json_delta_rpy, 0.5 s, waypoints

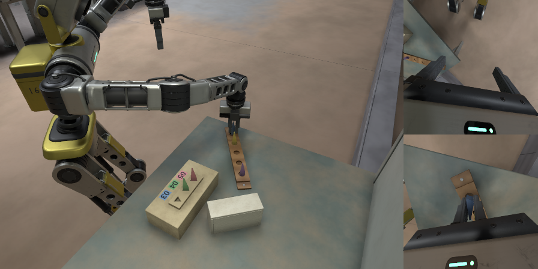R 569 -119 41, 0 0 -100, 96 -29 0, 14. L 330 89 343, 0 0 -100, 0 100 0, 110. Base. Camera 306 -907 728, 13 75 -65, 98 -19 -2

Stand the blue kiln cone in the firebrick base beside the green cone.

{"right": {"position": {"x": -19.5, "y": -24.4, "z": 82.1}, "grip": 0.07}, "left": {"position": {"x": -0.1, "y": -0.3, "z": 0.0}}, "base": {"forward": -0.7, "left": 0.1, "turn_left": 0.0}}
